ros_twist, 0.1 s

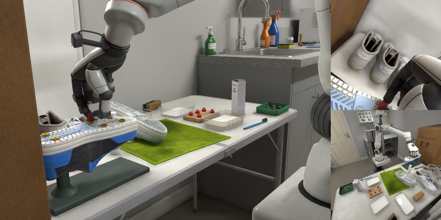R 552 320 858, 3 0 -100, 100 -7 3, 1, tips 21 50 155, 26 81 157, 9 62 94, -14 59 84, -31 58 76. Base. Camera -112 767 1072, 66 -71 -24, -74 -68 -3

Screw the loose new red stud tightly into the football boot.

twist: {linear: {x: 0.000, y: 0.000, z: 0.000}, angular: {x: 0.00, y: 0.00, z: 0.00}}
gripper: {position: 0.000}
thumb: {thumb_x: 0.007, thumb_y: 0.012, thumb_z: -0.001}
index: {index_x: 0.010, index_y: -0.015, index_z: -0.001}
middle: {middle_x: 0.000, middle_y: -0.001, middle_z: -0.010}
ring: {ring_x: 0.000, ring_y: 0.000, ring_z: 0.000}
little: {little_x: 0.000, little_y: 0.000, little_z: 0.000}
cmd_vel: {linear: {x: 0.000, y: 0.000}, angular: {z: 0.00}}
